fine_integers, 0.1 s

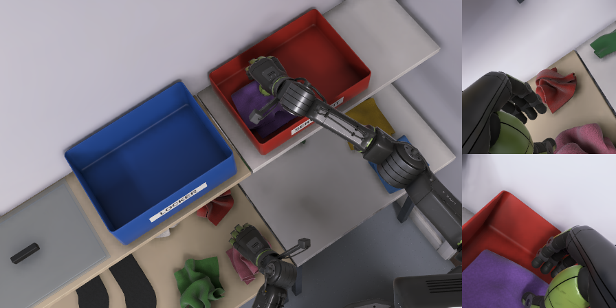R 758 -58 424, 31 0 -95, 95 -2 31, 32, tips 15 23 124, 21 71 125, 4 70 125, -12 70 122, -27 73 109. L 493 166 141, 27 2 -96, -96 -8 -27, 33, tips 15 -23 124, 21 -71 125, 4 -71 125, -12 -71 122, -28 -73 109. Base. Camera 51 321 1932, 36 -13 -92, -55 -83 -10
75759,-5847,42442,20746,20283,3317,3213,1477,2324,12447,2054,7054,12542,402,7020,12517,-1240,7043,12163,-2742,7268,10917,49349,16616,14093,-21502,19870,-2723,3297,1497,-2288,12393,2119,-7054,12524,383,-7116,12543,-1247,-7120,12188,-2754,-7341,10936,0,0,0

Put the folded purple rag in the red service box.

76324,-5841,43175,20579,20240,3471,3233,1486,2254,12463,2057,7048,12544,405,7028,12513,-1224,7090,12154,-2721,7182,10894,49360,16627,14086,-21499,19869,-2720,3278,1484,-2301,12393,2115,-7048,12525,386,-7184,12512,-1245,-7126,12185,-2744,-7368,10962,-12,-1,0
